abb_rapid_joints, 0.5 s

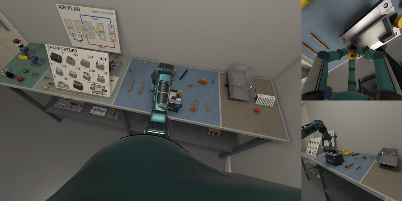R joints 18 28 87 12 -77 163, 573 -136 1009, 0 0 -100, -100 -1 0, 27, tips 0 -21 152, 20 11 152, -19 11 152. Torso joints 809. Base. Camera 97 -10 1688, 51 -8 -86, -16 -99 0
MoveAbsJ [17.9,28.1,87.4,12.1,-77.0,162.9], vmax, fine, tool0;
g_MoveTo 26.9;
Set_thumb [0.0,-21.1,151.6];
Set_index [19.7,11.4,151.7];
Set_middle [-18.6,10.7,151.5];
Set_torso [808.8];
Set_base [0.0,0.0,0.0];

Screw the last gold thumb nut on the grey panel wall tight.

MoveAbsJ [23.3,38.3,68.4,40.2,-98.9,105.7], vmax, fine, tool0;
g_MoveTo 30.1;
Set_thumb [0.0,-23.0,152.6];
Set_index [20.7,11.4,152.7];
Set_middle [-19.5,11.7,152.2];
Set_base [0.1,0.0,0.0];
